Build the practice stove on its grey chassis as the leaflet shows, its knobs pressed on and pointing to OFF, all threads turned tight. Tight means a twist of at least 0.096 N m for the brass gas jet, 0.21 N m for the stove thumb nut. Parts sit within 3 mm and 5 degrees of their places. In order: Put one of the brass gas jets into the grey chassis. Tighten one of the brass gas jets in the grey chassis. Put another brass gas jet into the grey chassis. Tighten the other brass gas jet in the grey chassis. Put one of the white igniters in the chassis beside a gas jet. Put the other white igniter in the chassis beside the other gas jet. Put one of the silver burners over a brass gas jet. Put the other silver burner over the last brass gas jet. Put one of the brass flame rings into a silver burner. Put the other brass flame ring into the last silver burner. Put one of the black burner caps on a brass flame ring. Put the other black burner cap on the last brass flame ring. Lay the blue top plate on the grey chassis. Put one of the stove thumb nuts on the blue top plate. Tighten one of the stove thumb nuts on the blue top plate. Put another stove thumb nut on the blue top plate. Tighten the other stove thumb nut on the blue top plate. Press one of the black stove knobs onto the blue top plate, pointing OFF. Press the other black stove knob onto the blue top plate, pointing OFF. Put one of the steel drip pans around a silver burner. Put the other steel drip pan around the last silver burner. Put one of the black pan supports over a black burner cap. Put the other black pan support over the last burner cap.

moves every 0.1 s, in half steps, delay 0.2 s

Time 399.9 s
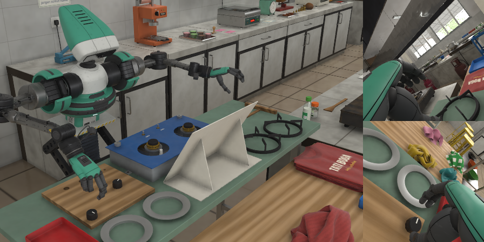C524 R427696539500600500580500439054t515512624i524581625m506582625r490540566l479539560e335643598 L565667727568571483431571517073t515497625i521409626m504409625r488409622l473409608e468657813

hold
hold
hold
hold
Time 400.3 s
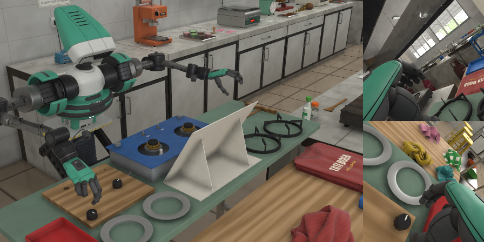C524 R425696535500600500579500439054t515512624i524581625m506582625r490540566l479539560e332643591 L563667721568571482431571517073t515497625i521409626m504409625r488409622l473409608e465657806

hold
R496518493
R498532491
R498538494
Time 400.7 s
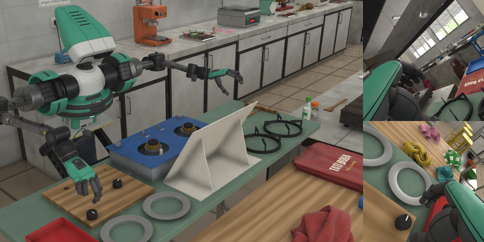C524 R425696535500600500579500439054t515512624i524581625m506582625r490540566l479539560e332643591 L563667722568571482431571517073t515497625i521409626m504409625r488409622l473409608e465657806

R500530497
R499518498
R500506500
hold
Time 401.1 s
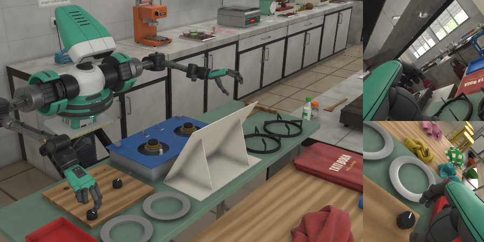C524 R425703534500600500579500439054t515512624i524581625m506582625r490540566l479539560e333645591 L563667722568571482431571517073t515497625i521409626m504409625r488409622l473409608e465657806

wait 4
R500500503
hold
hold
hold
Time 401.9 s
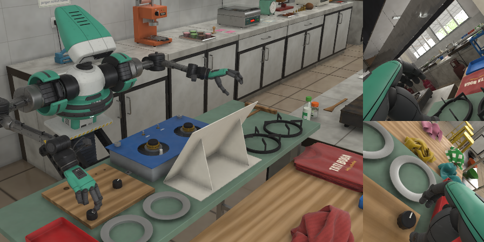C524 R425703534500600500579500439054t515512624i524581625m506582625r490540566l479539560e333645591 L563667722568571482431571517073t515497625i521409626m504409625r488409622l473409608e465657806

R501514504501498502500
R505530509
R505536509500498500500
R502530506
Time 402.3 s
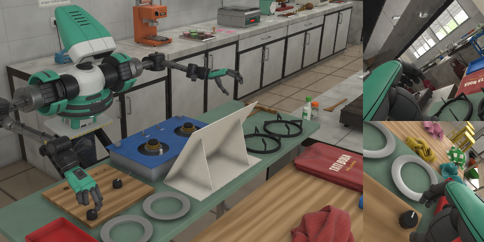C524 R425705535500600500580501440054t515512624i524581625m506582625r490540566l479539560e333645591 L563667722568571482431571517073t515497625i521409626m504409625r488409622l473409608e465657806

R500528503
R498524501
R500516500
hold
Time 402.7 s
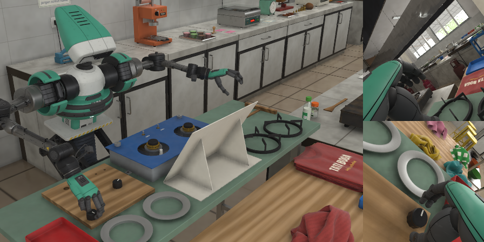C524 R425712536500600500580500440054t515512624i524581625m506582625r490540566l479539560e334647590 L563667722568571482431571517073t515497625i521409626m504409625r488409622l473409608e465657806

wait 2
Rt500507500i500495500m500495500
hold
Ri500495500m500495500
Rt500504500i500496500m500495500
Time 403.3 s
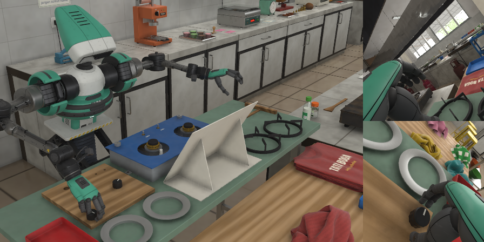C524 R425713536500600500580500440054t515512624i524581625m506581625r490540566l479539560e334647590 L563667722568571482431571517073t515497625i521409626m504409625r488409622l473409608e465657806

Rt500504500i500496500m500495500
Rt500504500i500496500m500495500
Rt500504500i500496500m500495500
Rt500504500i500496500m500495500
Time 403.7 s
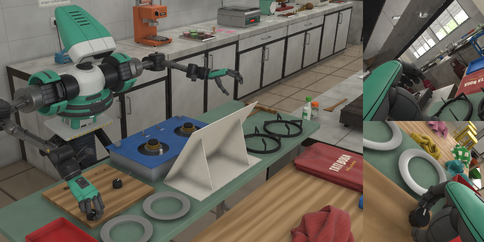C524 R425713536500600500580500440038t515521625i524573625m506573625r490540566l479539560e334647590 L563667722568571482431571517073t515497625i521409626m504409625r488409622l473409608e465657806

Rt500500499i500496500m500499500
Rt500506499i500499500m500498499
Rt501517496i499495499m500493497r500500498l500501498
Rt502526493i499491498m499489496r500500497l501500497
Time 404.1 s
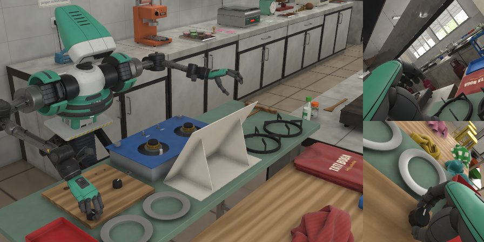C524 R425713536500600500580500440033t515522625i524570625m506570626r490540566l479539560e334647590 L563667722568571482431571517073t515497625i521409626m504409625r488409622l473409608e465657806

Rt503526492i498489497m499488496l501500497
Ri498487496m500487495r500500497l501501497
Rr500500497l501500497
Rt501524493r500500497l500500498
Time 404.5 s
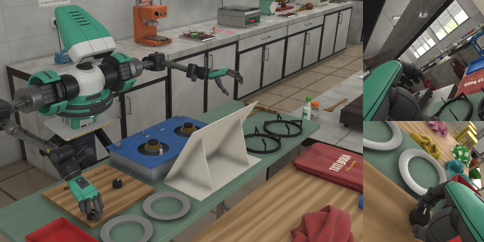C524 R425713535500600500580500440029t515525624i524570625m506569625r490540563l479539557e334647590 L563667722568571482431571517073t515497625i521409626m504409625r488409622l473409608e465657806

Rt501525492m499488496r500500497l500500498
hold
Ri499488497r499501498l500501498
hold
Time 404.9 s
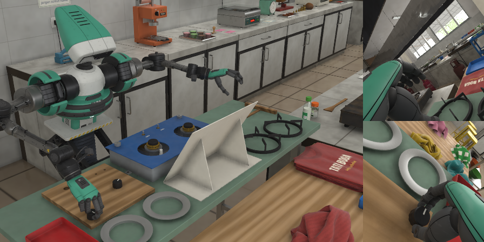C524 R425713536500600500580500440029t516525624i523569625m506568625r491540559l479540554e334647590 L563667722568571482431571517073t515497625i521409626m504409625r488409622l473409608e465657806

hold
R498482501t501525492r500501499l500501499
R501464507
R509450526e490482503
R517446551t499518495i499491498m501492498r500501499l500501499
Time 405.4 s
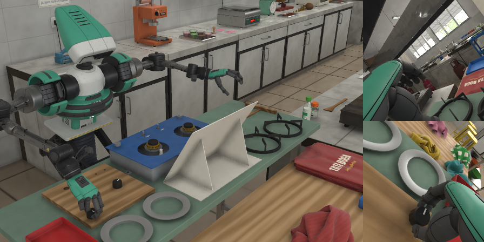C524 R425712536500600500580500440029t516525624i524569625m505568625r490541557l478541552e334647590 L563667722568571482431571517073t515497625i521409626m504409625r488409622l473409608e465657806

R524450574t499517495
R529458593500502500500t500520495i499490498m500490497r500501499
R532466602t501523493i498489497m500488496
R533472606t502525492i498488497m500487495
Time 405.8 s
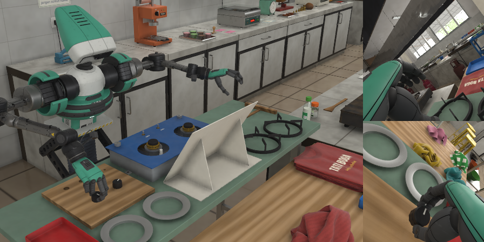C524 R429701548500600500580500440029t514525624i524569625m506569625r490542556l478542551e331644592 L563667722568571482431571517073t515497625i521409626m504409625r488409622l473409608e465657806

R533478606e516480500
R535478606501502502500
R535478606
R534480608
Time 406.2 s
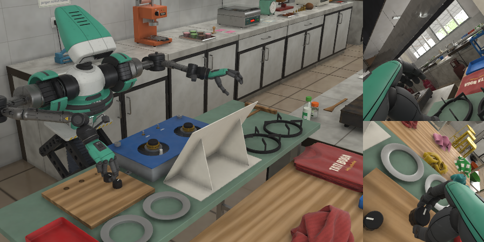C524 R436695570500600499580500439029t514525624i524569625m507569625r490543556l478542551e331642592 L563667722568571482431571517073t515497625i521409626m504409625r488409622l473409608e465657806

R533480606e541472496
R533480606502500499500e550462500
R533478606e559462502
R533478606500502500500e565464502
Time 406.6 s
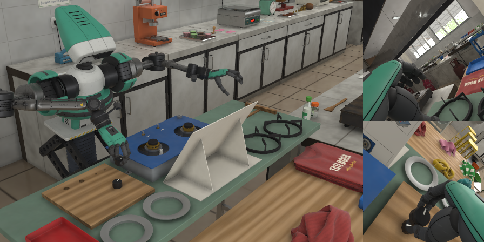C524 R442692589500600500579500439029t514525624i524569625m507569625r490543556l478542551e338636591 L563667722568571482431571517073t515497625i521409626m504409625r488409622l473409608e465657806

R533480606e575464507
R534480605e581460515
R534478605503500500500e582458522
R534478608
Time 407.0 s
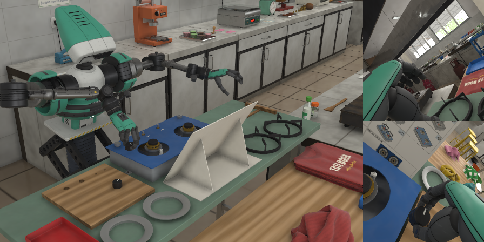C524 R450687614500600499578500438029t514525624i524569625m507569625r490543556l478542551e352628592 L563667722568571482431571517073t515497625i521409626m504409625r488409622l473409608e465657806

R534478608502502499500
R533478606500502500500t503525493
R533478606e585466551
R533480606e582466559
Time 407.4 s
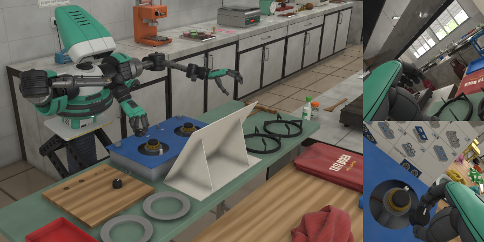C524 R457682637500600500578500437029t514525624i524569625m507569625r490543556l478542551e370620597 L563667722568571482431571517073t515497625i521409626m504409625r488409622l473409608e465657806

R533480606e579472564
R533480606502502499500e575478570
R533484606e574486574
R533492606e569492578
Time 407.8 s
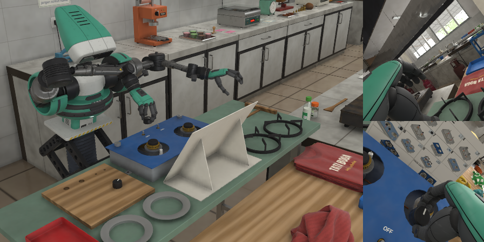C524 R463679656500600499578500437029t515525625i524569625m507568625r490543556l478542551e388614609 L563667722568571482431571517073t515497625i521409626m504409625r488409622l473409608e465657806

R531508597e562498576
R525522581500500500500e559520560
R514532551e549540529
R505538522e534548503
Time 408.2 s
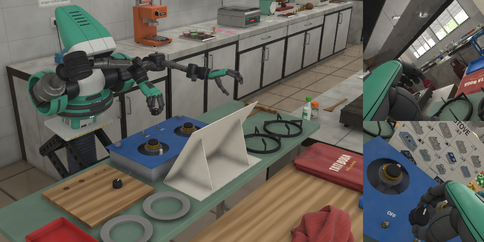C524 R471678680500600500577500436029t515525625i524569625m507568625r490543556l478542551e403612626 L563667722568571482431571517073t515497625i521409626m504409625r488409622l473409608e465657806

R503526503
R499510498
hold
hold
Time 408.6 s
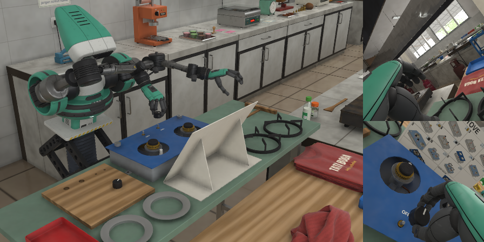C524 R472684685500600500577500436029t515525625i524569625m507568625r490543556l478542551e410619629 L563667722568571482431571517073t515497625i521409626m504409625r488409622l473409608e465657806

R500514506500498500500e510522497
R499528511500494500500e519542494
R497536515500494500500e522550495
R499532514500494500500e519546494
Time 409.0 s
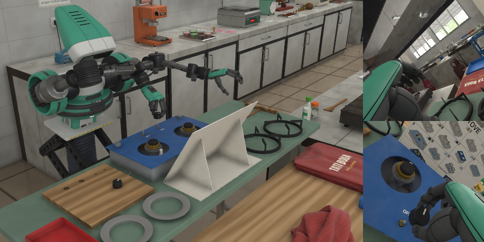C524 R472685685500600500577500436029t515525625i524569625m507568625r490543556l478542551e411621629 L563667722568571482431571517073t515497625i521409626m504409625r488409622l473409608e465657806

R498526510e513542494
R498522504e509532495
hold
R500504500
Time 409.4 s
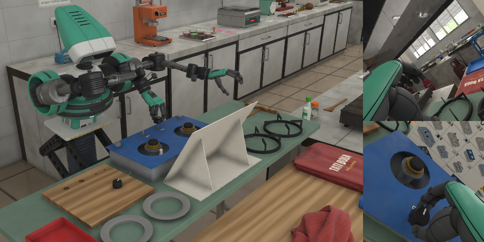C524 R472693688500600500580500440029t515525625i524569625m507568625r490543556l478542551e415630627 L563667722568571482431571517073t515497625i521409626m504409625r488409622l473409608e465657806

hold
hold
R499502498e499508493
R499504496e501516492
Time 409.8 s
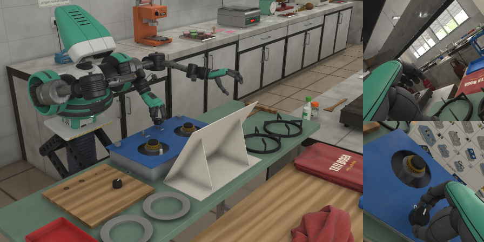C524 R472694688500600500580500439029t515525625i524569625m507568625r490543556l478542551e415632627 L563667722568571482431571517073t515497625i521409626m504409625r488409622l473409608e465657806

R499506496e501522489
R500504497e502520493
R500502497e500514494
R499502498
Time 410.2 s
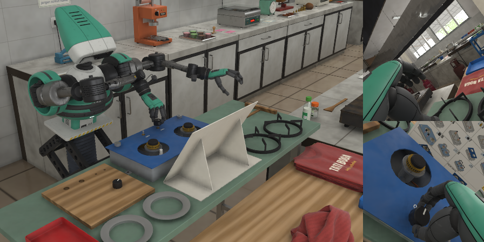C524 R472695688500600500580500440029t515525625i524569625m507568625r490543556l478542551e415635626 L563667722568571482431571517073t515497625i521409626m504409625r488409622l473409608e465657806

R499504498
R500506500
R500508500
R498508501
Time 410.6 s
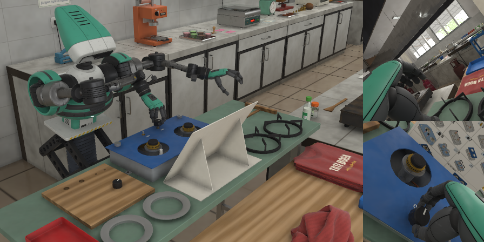C524 R472695687500600500580500440029t516525625i524569625m507568625r490543556l478542551e415637626 L563667722568571482431571517073t515497625i521409626m504409625r488409622l473409608e465657806

Rt501525492m499488496
hold
hold
R500506500
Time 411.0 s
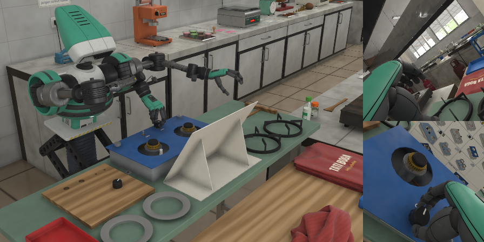C524 R472697687500600500580500439029t516525625i524569625m506568625r490543556l478542551e416638626 L563667722568571482431571517073t515497625i521409626m504409625r488409622l473409608e465657806

R500510500e502518496
hold
hold
hold
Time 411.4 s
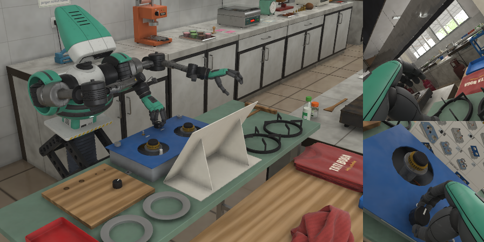C524 R472698687500600500580500440029t515525624i524569625m506568625r490543556l478542551e416639626 L563667722568571482431571517073t515497625i521409626m504409625r488409622l473409608e465657806

Rt503535486i498482494m500483493
R499504498t503538484i498480494m500482493
R499508498t503539483i497479493m499480492
R500512500
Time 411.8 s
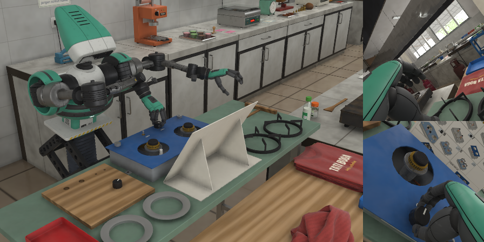C524 R472698687500600500580500440028t515526624i524569625m506568625r490543556l478542551e416640626 L563667722568571482431571517073t515497625i521409626m504409625r488409622l473409608e465657806

R500518500i497479493
R499522498i497478493e503524497
R499528498t505539483i497480494m500480492e503534495
R499532498e504534499
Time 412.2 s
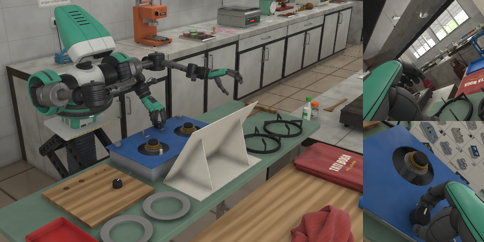C524 R472698688501600500580499439027t514526624i524569625m505568625r490543556l478542551e416640626 L563667722568571482431571517073t515497625i521409626m504409625r488409622l473409608e465657806

R497536500e502526496
R497538500
hold
R498530501
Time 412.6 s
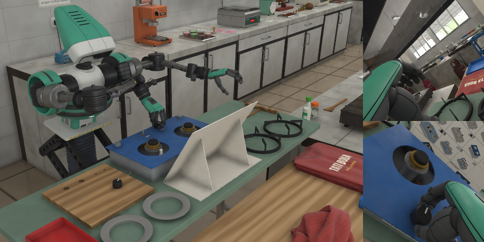C524 R472700687501600500580499439026t512527624i524569625m505567624r490543556l478542551e417645625 L563667722568571482431571517073t515497625i521409626m504409625r488409622l473409608e465657806

hold
hold
R498522501
R498514501
R498508501
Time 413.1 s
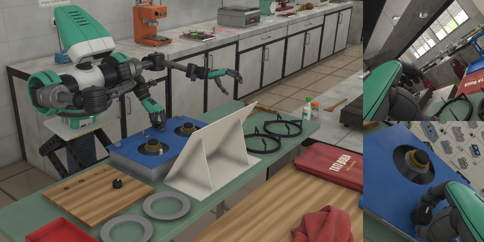C524 R472700687501600499580498439026t511527624i524569625m505567624r490543556l478542551e417645625 L562667722568571482431571517073t515497625i521409626m504409625r488409622l473409608e465657806

R498502501
R498496501
R498490501
hold
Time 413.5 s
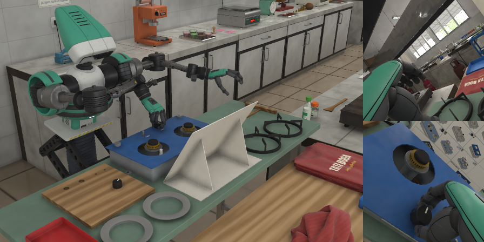C524 R472700687500600499580499439026t511527624i524569625m505567624r490543556l478542551e417645625 L563667722568571482431571517073t515497625i521409626m504409625r488409622l473409608e465657806

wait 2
R498496501t503521494i499489498m501490497
R498500501t499500500i500499500m500499500
Rt500499500i500501500m500501500
R500500500t500499500i499502500m500501500
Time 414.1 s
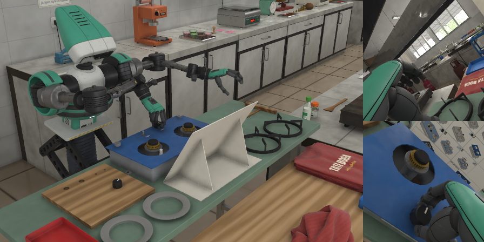C524 R472700687500600499580500440027t512526624i524569626m505567625r490543556l478542551e417645625 L563667722568571482431571517073t515497625i521409626m504409625r488409622l473409608e465657806

Rt500499500i499502500m500502500
Rt500498500i500502500m500502500
Rt502490500i500507500m500509500r500500503l501498502
Rt503491500m501509500r500499503l500499502
Rt503495500i500503500m501505500r500498507l500499504
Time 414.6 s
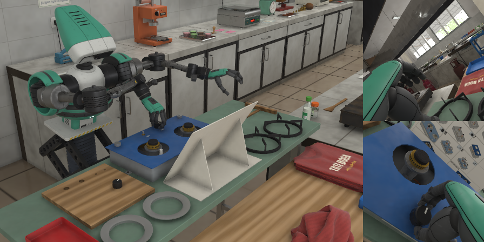C524 R472700687500600500580500440033t511524624i523573626m505570625r490543556l478542551e417645625 L563667722568571482431571517073t515497625i521409626m504409625r488409622l473409608e465657806

Rr500499504l500499503
R500494500t501497500i500503500m501503500l501498505
R500478500r500500502
R499464498t500497500
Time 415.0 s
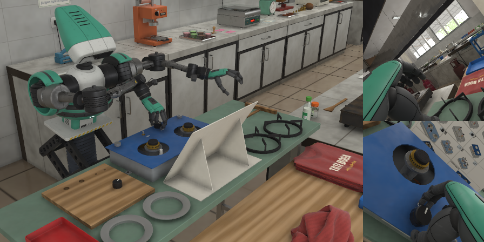C524 R472700687500600500580500440047t514516624i524578626m506578625r490541562l478540555e417645625 L563667722568571482431571517073t515497625i521409626m504409625r488409622l473409608e465657806

R496458495500498500500r500500502l500500502e492472494
R484460482500494500500r500500502e479452481
R467464455500490500500e457456450
R450474429500488500500e438476424
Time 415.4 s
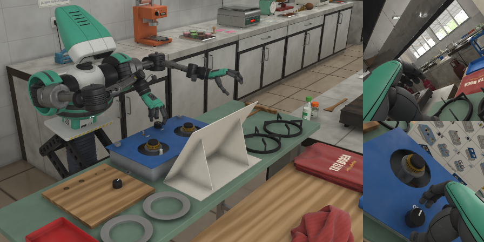C524 R472694687500600500580500440053t515513624i523581626m506581625r490541564l479539559e416642624 L563667722568571482431571517073t515497625i521409626m504409625r488409622l473409608e465657806

R442490410500486500500e419496408
R441502403500486500500
R444510400501486502500
R447514398501484502500
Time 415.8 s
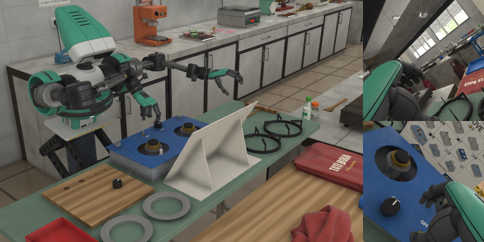C524 R464688677500600500584499446053t515513624i523581626m506581625r490541565l478539559e404636610 L563667722568571482431571517073t515497625i521409626m504409625r488409622l473409608e465657806

R450516395500484500500
R456518393500486500500
R460518392498486501500
R465518391498486501500
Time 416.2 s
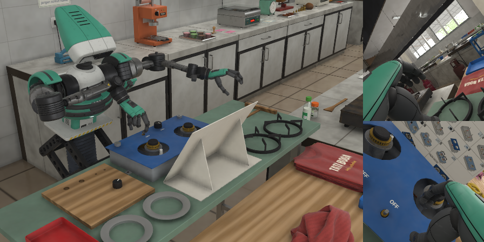C524 R452691653501600500590500457053t515513624i523581626m506581625r490541565l478539559e379642593 L563667722568571482431571517073t515497625i521409626m504409625r488409622l473409608e465657806

R468518388500486500500
R472518387500486500500
R476516386500484500500
R482516386498484501500
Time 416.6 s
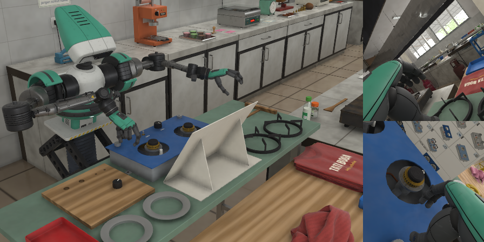C524 R445694633500600500594500465053t515513624i523581626m506581625r490541565l478539559e351648588 L563667722568571482431571517073t515497625i521409626m504409625r488409622l473409608e465657806

R488516384498486501500
R492518386500486500500
R496518390499484498500
R498518405499486498500e494500502
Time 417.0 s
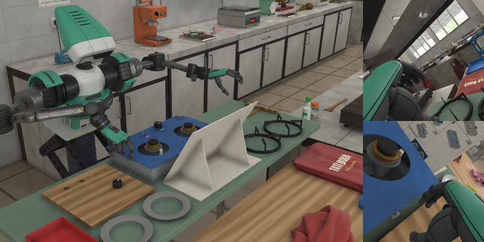C524 R440698606500600500597500477053t515513624i523581626m506581625r490541565l478539559e334651590 L563667722568571482431571517073t515497625i521409626m504409625r488409622l473409608e465657806

R500518426499490498500
R499516453500494500500
R500510482
hold
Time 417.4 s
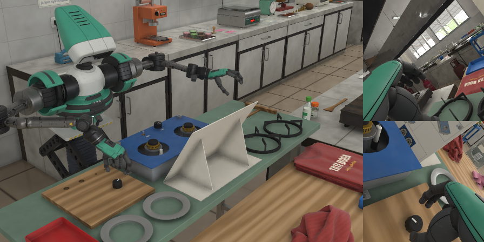C524 R440702587500600501599500486053t515513624i523581626m506581625r490541565l478539559e331652591 L563667722568571482431571517073t515497625i521409626m504409625r488409622l473409608e465657806

R500498500497500500500
R500498500
hold
R500502503500494500500
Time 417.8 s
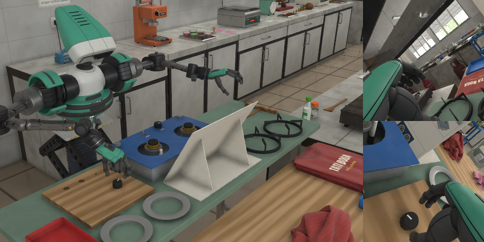C524 R440703583500600501599500488053t515513624i523581626m506581625r490541565l478539559e332653591 L563667722568571482431571517073t515497625i521409626m504409625r488409622l473409608e465657806

R500508503500482500500
R498514501500472500500
R498518501500468500500
R498522501500470500500
